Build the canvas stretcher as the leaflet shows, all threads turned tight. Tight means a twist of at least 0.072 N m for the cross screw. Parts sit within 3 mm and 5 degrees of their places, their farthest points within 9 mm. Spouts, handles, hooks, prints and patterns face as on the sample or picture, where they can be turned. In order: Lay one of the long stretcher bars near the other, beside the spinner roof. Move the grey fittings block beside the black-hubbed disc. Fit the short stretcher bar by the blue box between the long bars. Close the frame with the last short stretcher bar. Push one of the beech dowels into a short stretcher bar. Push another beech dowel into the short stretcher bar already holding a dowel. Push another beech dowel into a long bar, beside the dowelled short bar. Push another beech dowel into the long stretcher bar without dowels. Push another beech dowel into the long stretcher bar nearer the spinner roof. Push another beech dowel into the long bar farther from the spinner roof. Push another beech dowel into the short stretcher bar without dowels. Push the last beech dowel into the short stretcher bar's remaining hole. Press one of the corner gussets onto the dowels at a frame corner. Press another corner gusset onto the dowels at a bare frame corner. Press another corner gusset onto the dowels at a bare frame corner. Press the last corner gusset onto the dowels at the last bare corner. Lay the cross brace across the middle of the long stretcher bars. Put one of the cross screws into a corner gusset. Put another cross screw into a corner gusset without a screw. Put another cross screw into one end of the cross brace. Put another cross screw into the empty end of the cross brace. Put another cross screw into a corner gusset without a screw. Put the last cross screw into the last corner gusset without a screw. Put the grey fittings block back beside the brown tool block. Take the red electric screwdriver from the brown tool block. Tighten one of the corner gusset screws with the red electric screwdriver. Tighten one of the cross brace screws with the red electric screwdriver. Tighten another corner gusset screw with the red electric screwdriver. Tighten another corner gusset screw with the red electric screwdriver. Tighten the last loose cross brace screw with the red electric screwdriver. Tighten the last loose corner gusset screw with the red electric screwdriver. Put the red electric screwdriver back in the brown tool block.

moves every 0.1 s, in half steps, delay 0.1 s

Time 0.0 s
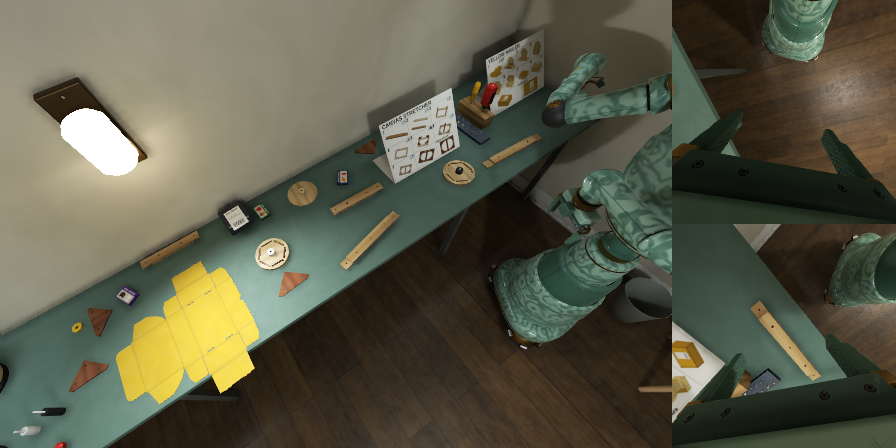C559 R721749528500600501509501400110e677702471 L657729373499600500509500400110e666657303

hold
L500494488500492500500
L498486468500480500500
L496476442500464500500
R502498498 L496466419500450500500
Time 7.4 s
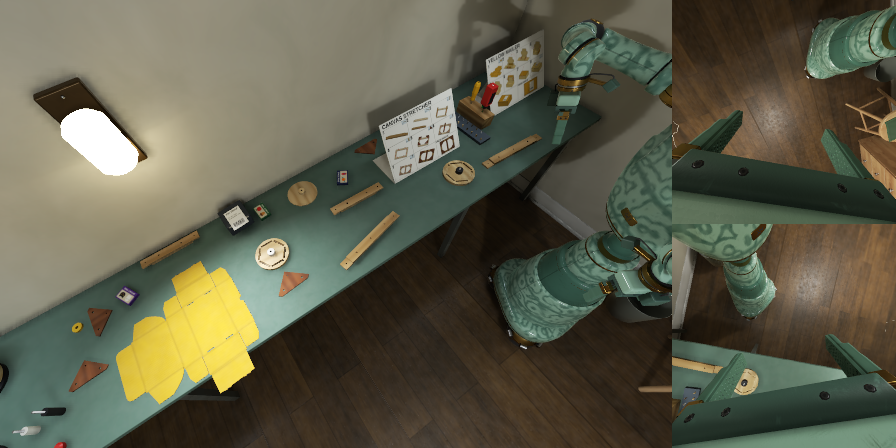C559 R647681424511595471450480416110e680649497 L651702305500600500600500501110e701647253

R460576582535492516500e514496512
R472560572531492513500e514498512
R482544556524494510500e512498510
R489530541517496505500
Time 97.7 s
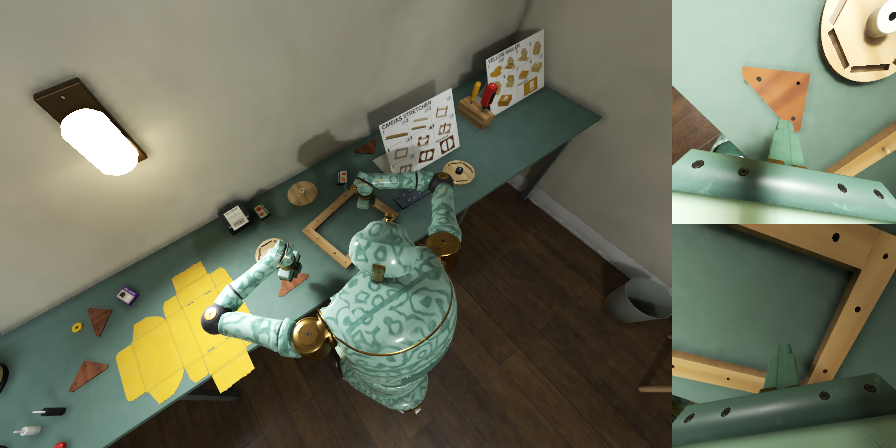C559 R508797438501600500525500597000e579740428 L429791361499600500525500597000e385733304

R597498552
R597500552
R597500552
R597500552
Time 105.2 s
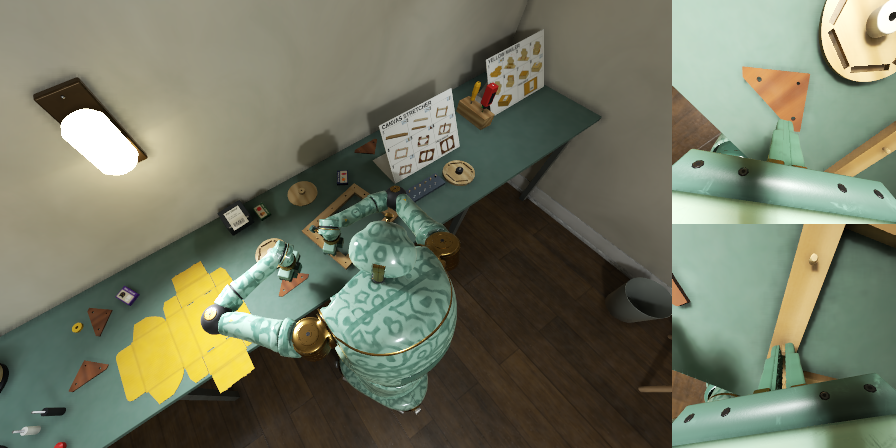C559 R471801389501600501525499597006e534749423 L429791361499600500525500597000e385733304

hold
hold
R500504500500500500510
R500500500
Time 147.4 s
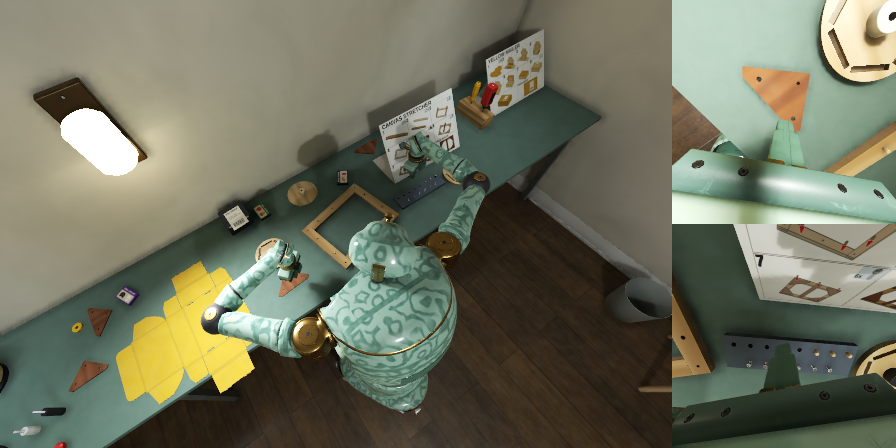C559 R564789477501600499564500577000e605731419 L429791361499600500525500597000e385733304

R579534510
R552548507
R525544504
R508530501
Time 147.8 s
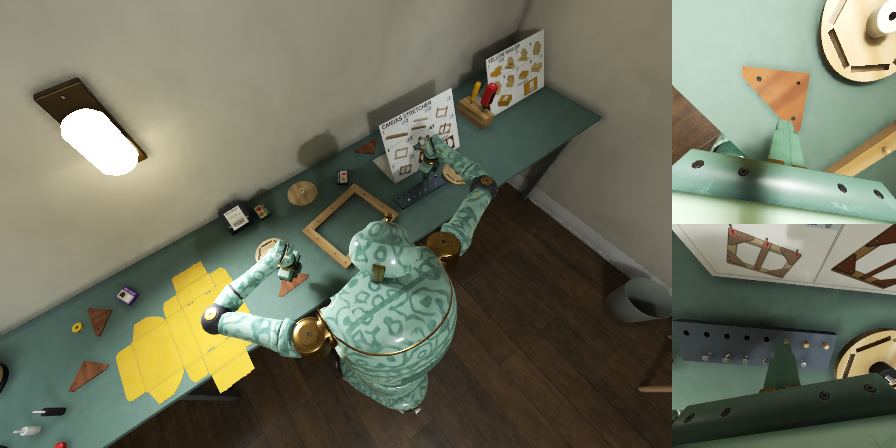C559 R579797479501600499564500577000e610732415 L429791361499600500525500597000e385733304

R500514498
hold
R500500500
hold
R500500498500500500522
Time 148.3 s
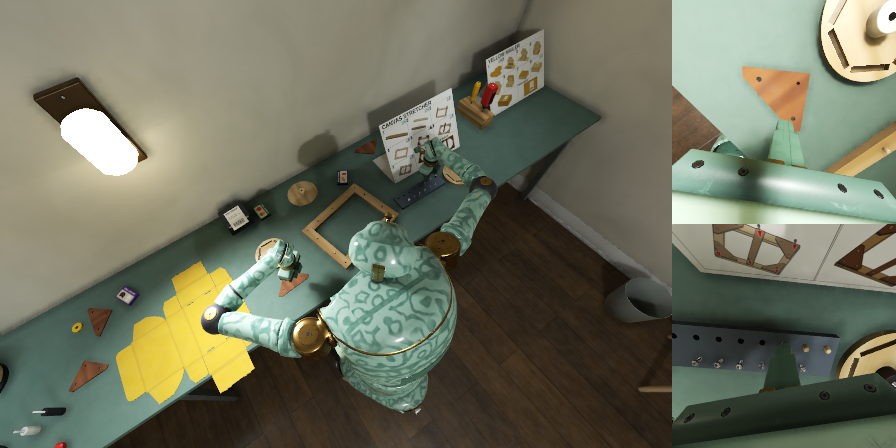C559 R579799479501600499564500577000e610733415 L429791361499600500525500597000e385733304

hold
hold
hold
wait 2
R500506500
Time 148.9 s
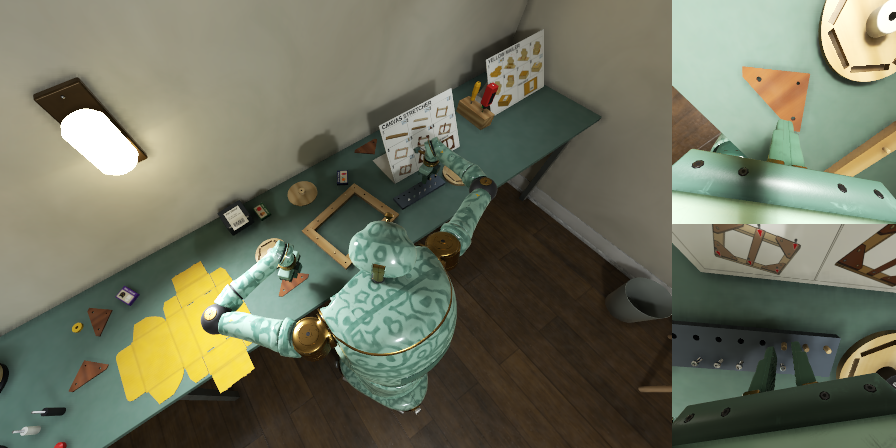C559 R579800479501600499564500577022e610734415 L429791361499600500525500597000e385733304

R500514500
R502516500
R502512500
R500506498
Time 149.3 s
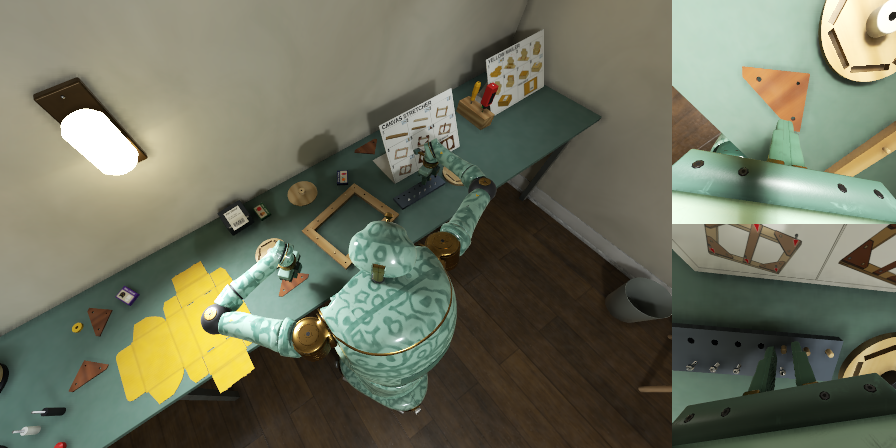C559 R579802479501600499564500577022e610734415 L429791361499600500525500597000e385733304

R500502498
hold
hold
R500498500500500500478
hold
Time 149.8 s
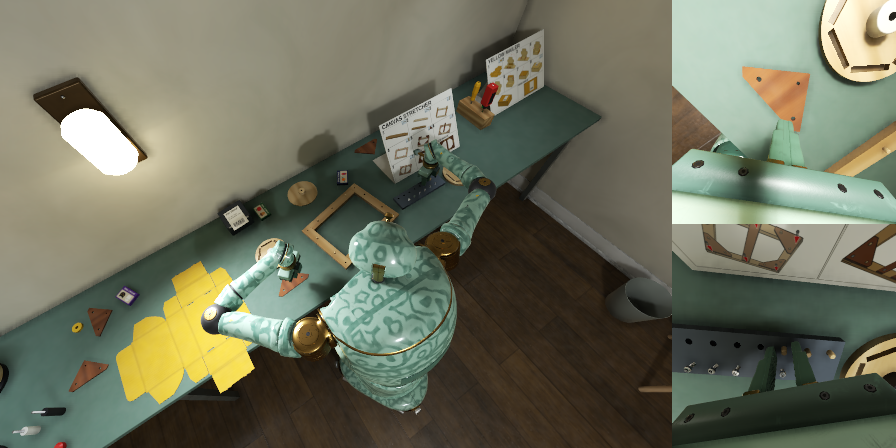C559 R579803479501600499564500577022e610735415 L429791361499600500525500597000e385733304

hold
hold
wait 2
R500478498
R495458493
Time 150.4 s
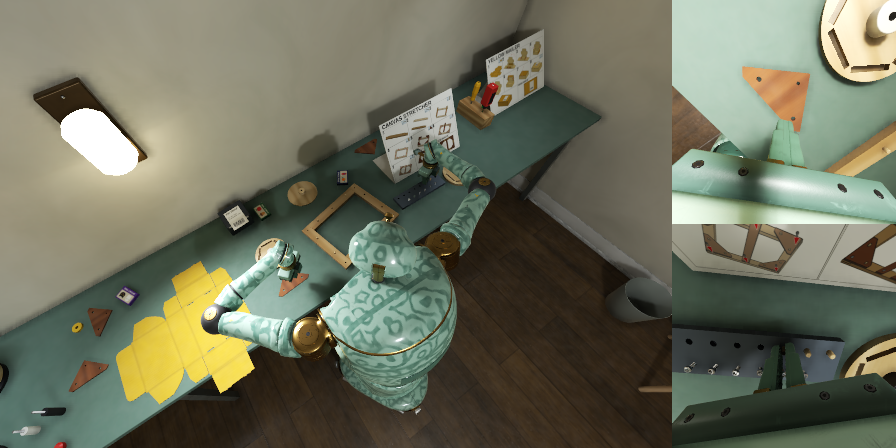C559 R579802479501600499564500577006e610734415 L429791361499600500525500597000e385733304

R472458467
R445474441
R430488425
R425496420
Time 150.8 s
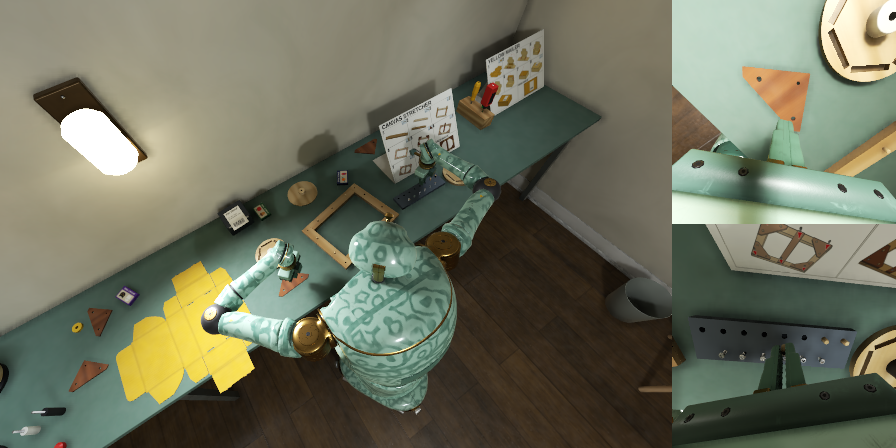C559 R572796471502600499564499577006e613732413 L429791361499600500525500597000e385733304

R424498416
R424500416
R422500417
R422500417
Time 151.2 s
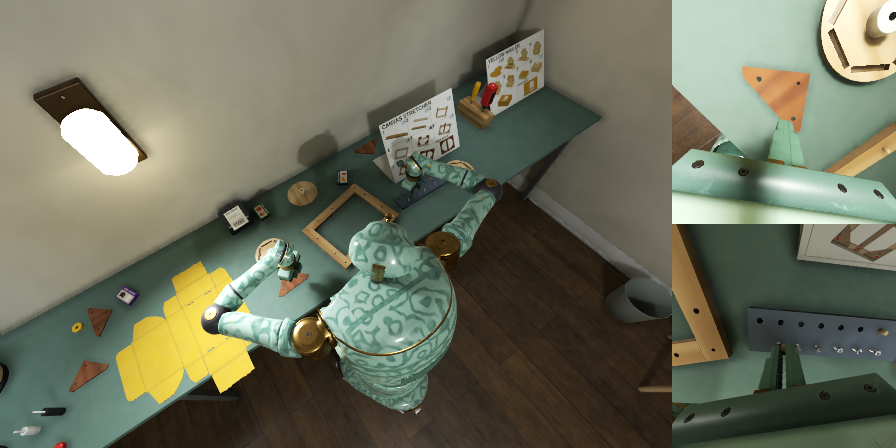C559 R556795454502600499564499577006e614733412 L429791361499600500525500597000e385733304

R422500417
R422500419e466506524
R422500417
R425500420
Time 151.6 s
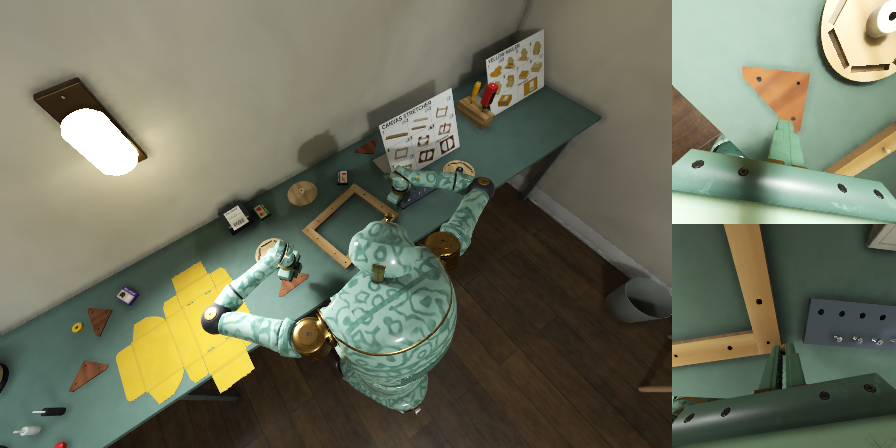C559 R538795436502600499564499577006e607735417 L429791361499600500525500597000e385733304

R434502429
R445504441
R467510465
R489516486
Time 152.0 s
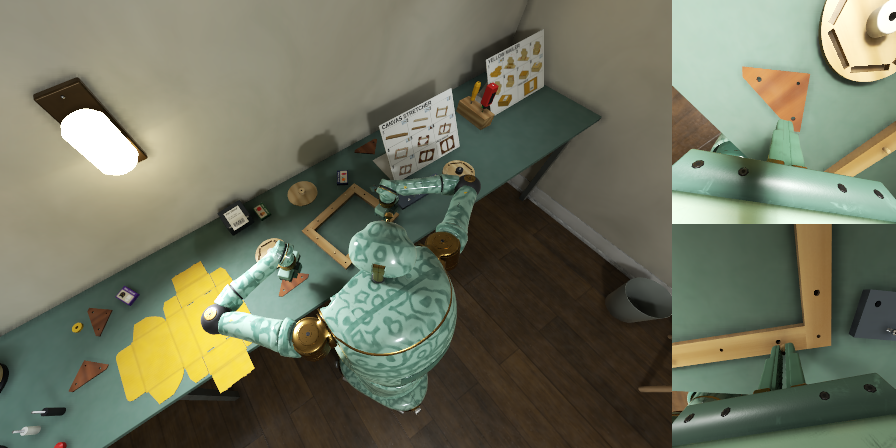C559 R527796424502600499564499577006e599737422 L429791361499600500525500597000e385733304

R500514498
hold
hold
hold
hold
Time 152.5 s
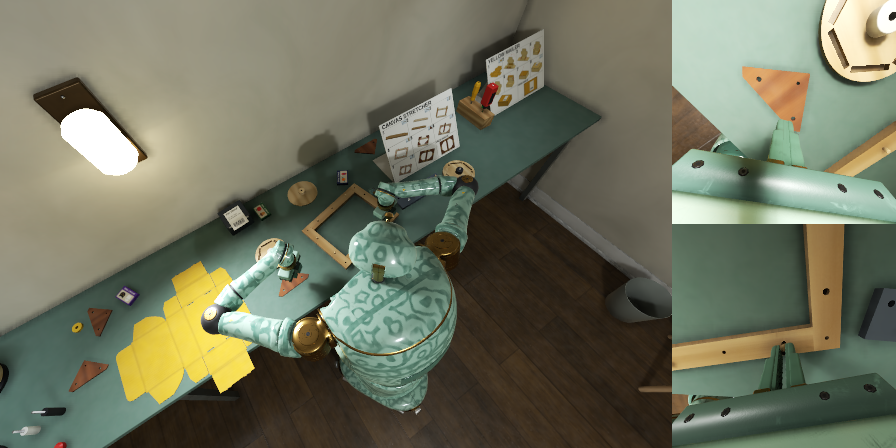C559 R526798424502600499564499577006e598739422 L429791361499600500525500597000e385733304

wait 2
R502506500
R502512500
R502514500
R502510498
R502510498
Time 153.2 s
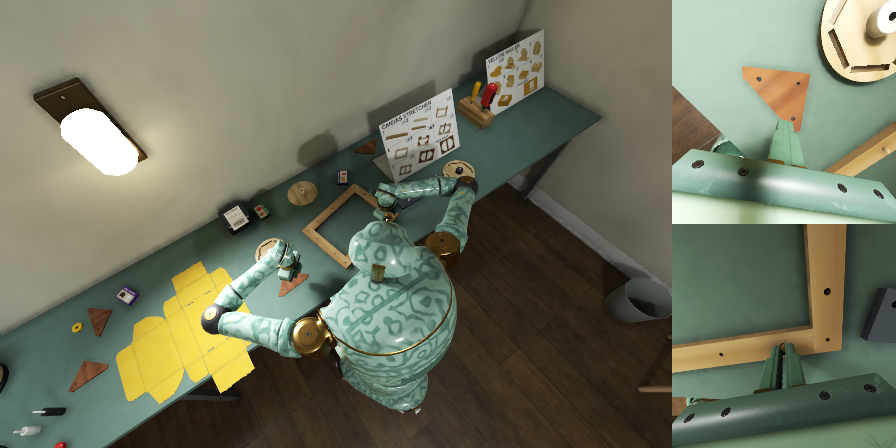C559 R526800424502600499564499577006e598739422 L429791361499600500525500597000e385733304

R502512500
R502514500
hold
hold
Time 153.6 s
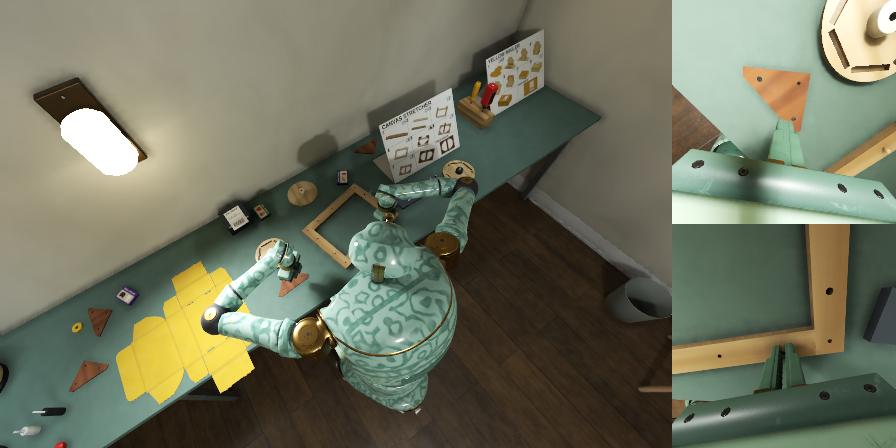C559 R526801424502600499564500577006e598740422 L429791361499600500525500597000e385733304

R502504500500500500510
R500500500
hold
R500492498
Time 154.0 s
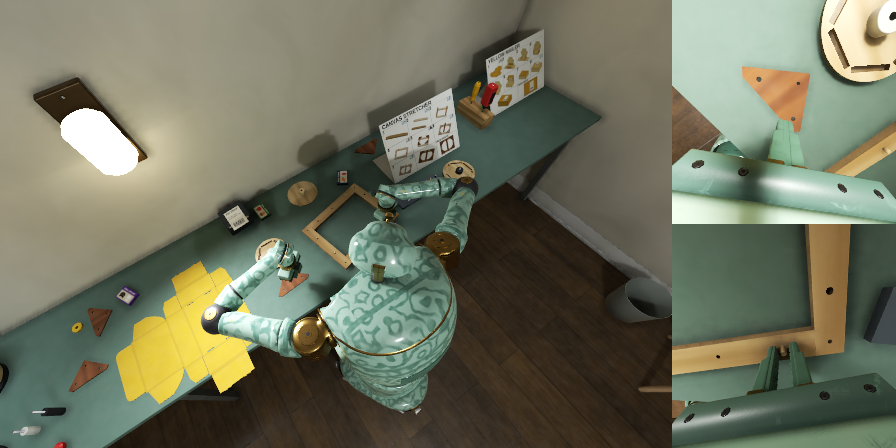C559 R527802424502600499564500577016e598740422 L429791361499600500525500597000e385733304

R500484500
R500476500
R500480500
hold
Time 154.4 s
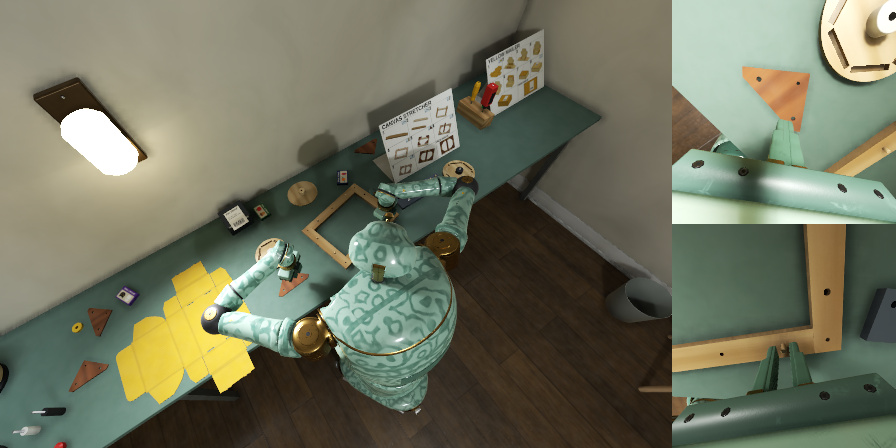C559 R526799424502600499564500577016e598739422 L429791361499600500525500597000e385733304

hold
hold
R500500498500500500484
hold
hold
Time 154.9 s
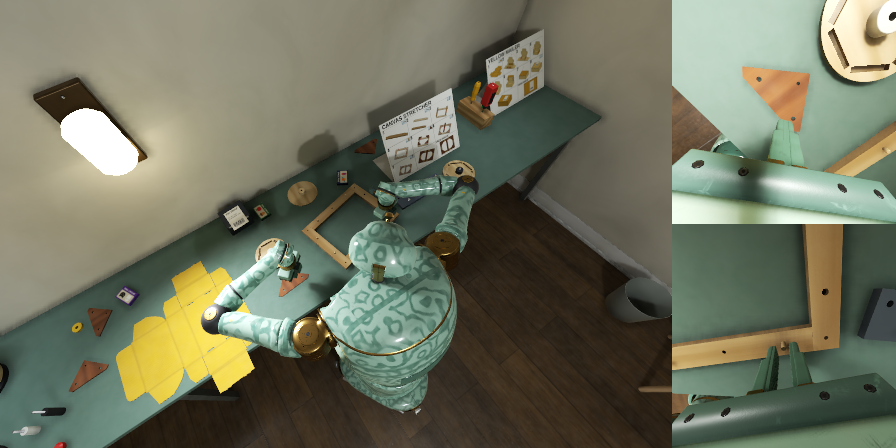C559 R526798424502600499564500577008e598739422 L429791361499600500525500597000e385733304

R502498500
hold
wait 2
R500510500
R502518500
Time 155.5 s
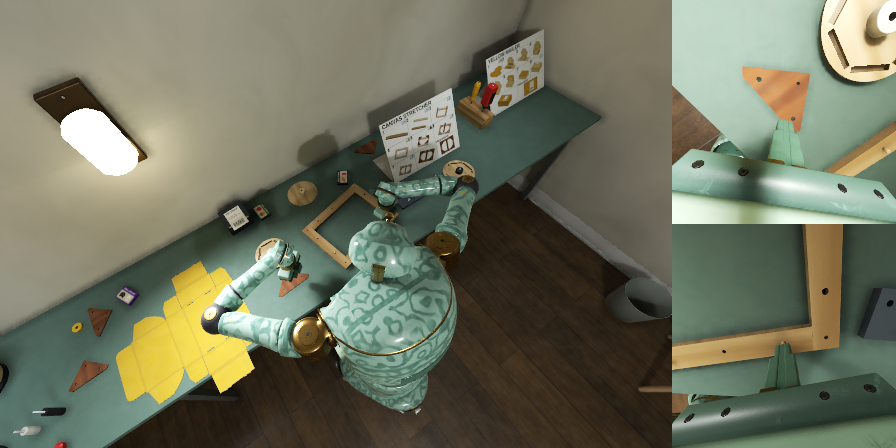C559 R526798424502600499564500577000e598738422 L429791361499600500525500597000e385733304

R502522500
R502524500
R504532499
R504536499
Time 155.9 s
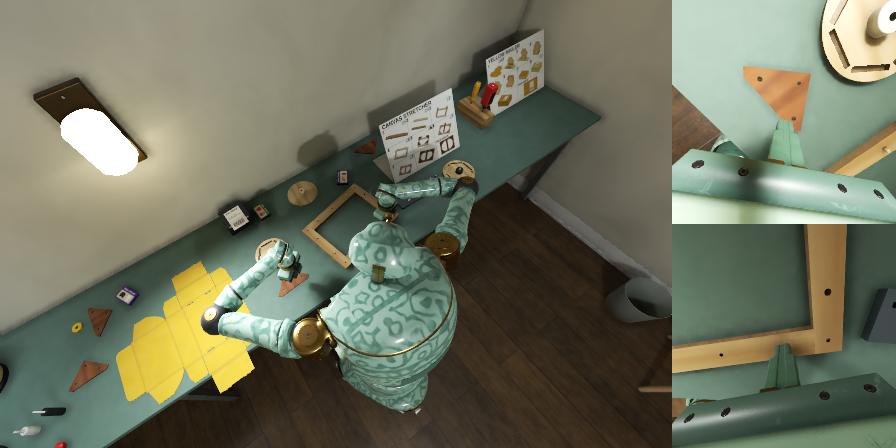C559 R526800424501600500564500577000e598739422 L429791361499600500525500597000e385733304

R506532499
hold
hold
hold
R504516499
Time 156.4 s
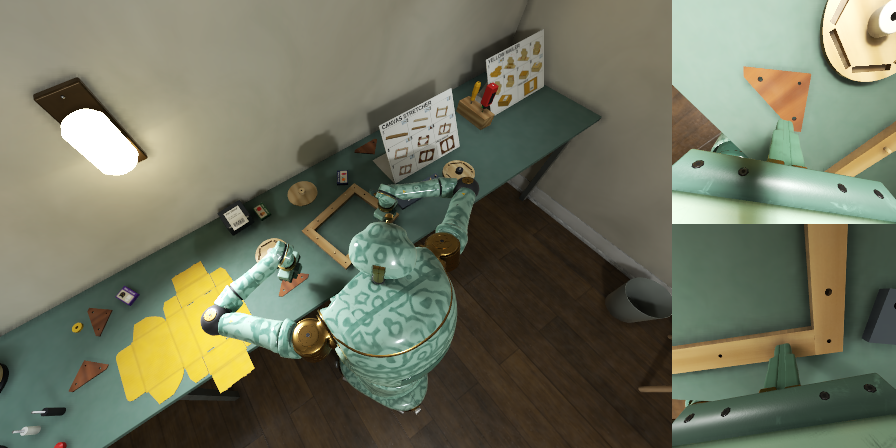C559 R526801424501600500564499577000e598740422 L429791361499600500525500597000e385733304

R502500498
R500490498
R502484502
R517482513
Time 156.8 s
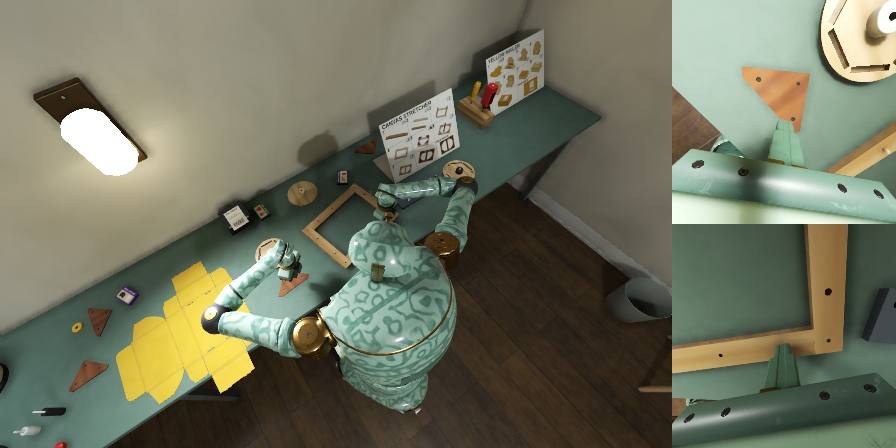C559 R526800424502600499564500577000e598740422 L429791361499600500525500597000e385733304

R532486531
R552490552
R569494569
R579498577
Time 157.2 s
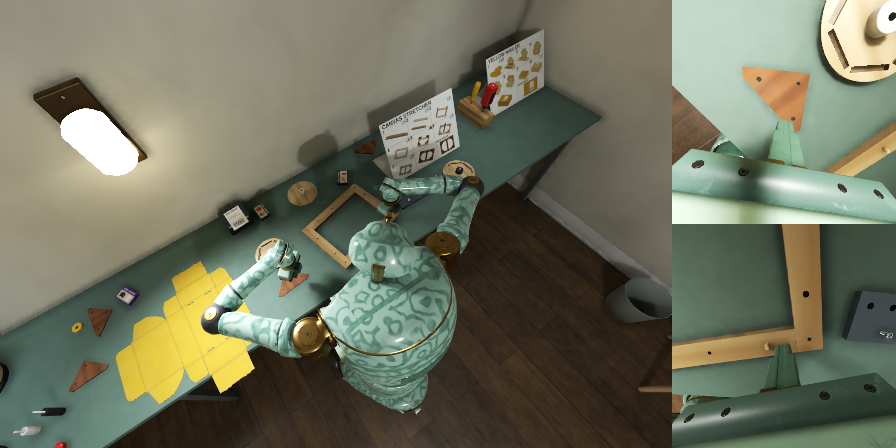C559 R532797430501600499564500577000e603737419 L429791361499600500525500597000e385733304

R579500579
R579500579
R579498579
R581498579
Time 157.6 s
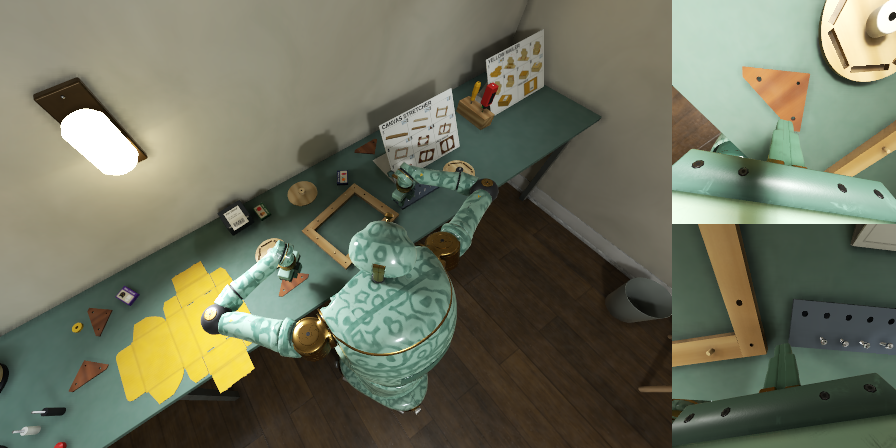C559 R549797446501600498564501577000e612734413 L429791361499600500525500597000e385733304

R579500579
R579500579
R577500579
R577500579
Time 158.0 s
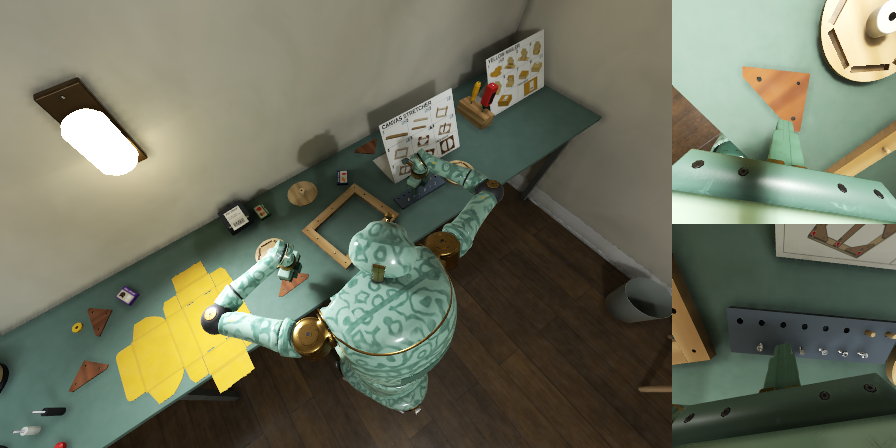C559 R566797463501600498564501577000e615733411 L429791361499600500525500597000e385733304

R575500578e482496513
R570500571
R557500557
R535510534
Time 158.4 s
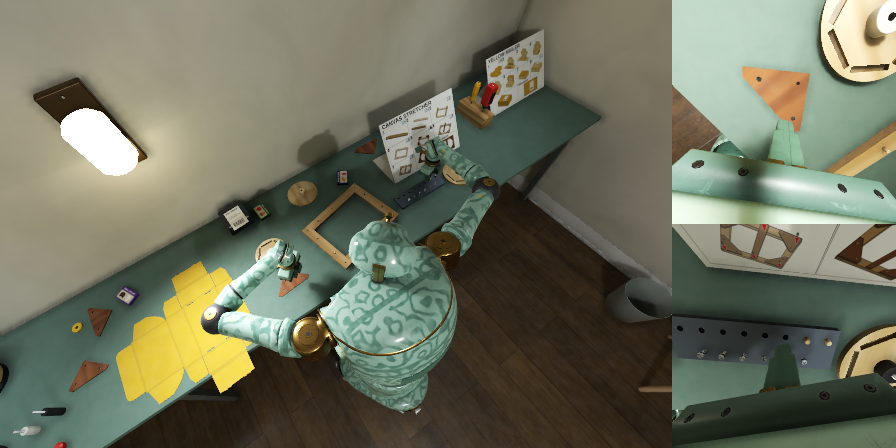C559 R582797478500600498564501577000e612732414 L429791361499600500525500597000e385733304

R513516516
R501512504
hold
R498500498
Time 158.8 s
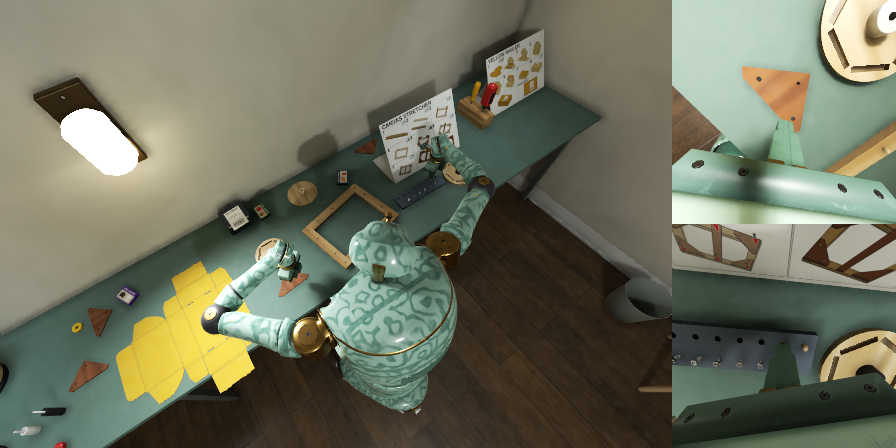C559 R586800483501600499564501577000e609734416 L429791361499600500525500597000e385733304

hold
hold
hold
R500498498500500500522
hold
